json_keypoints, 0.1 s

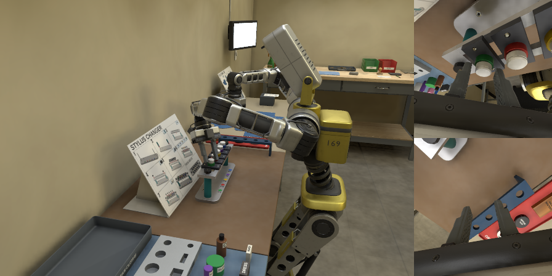R 376 -262 196, 0 0 -100, 87 -50 0, 37. L 388 127 155, -33 33 -88, -71 -71 0, 37. Base. Camera 63 1332 707, 26 -90 -35, -96 -27 0
{"right": {"points": [376.4, -262.9, 316.3, 351.8, -248.4, 196.3, 401.2, -276.6, 196.3]}, "left": {"points": [427.4, 87.2, 260.4, 367.5, 107.3, 154.6, 407.6, 147.3, 154.6]}, "base": [0.0, 0.0, 0.000]}

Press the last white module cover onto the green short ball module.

{"right": {"points": [376.5, -262.9, 316.3, 351.9, -248.3, 196.3, 401.3, -276.6, 196.3]}, "left": {"points": [426.7, 87.9, 270.0, 367.4, 107.4, 163.6, 407.6, 147.3, 163.6]}, "base": [-0.1, 0.0, 0.000]}
